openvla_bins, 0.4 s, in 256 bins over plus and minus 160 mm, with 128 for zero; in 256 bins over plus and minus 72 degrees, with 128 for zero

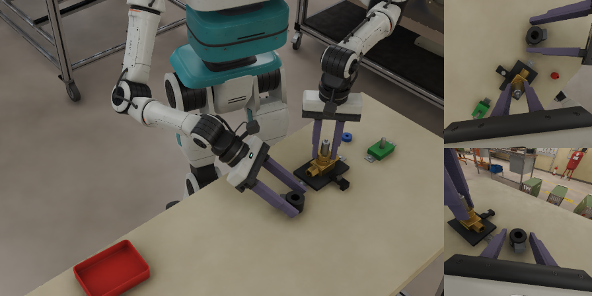R 170 120 1325, 78 61 17, -35 63 -69, 63. L 246 10 1387, 0 74 67, -99 -8 9, 33. Base. Camera 1004, 0 -74 -67

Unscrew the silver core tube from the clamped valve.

117 79 120 128 129 129 104 128 128 128 128 66 73 45 128 128 128
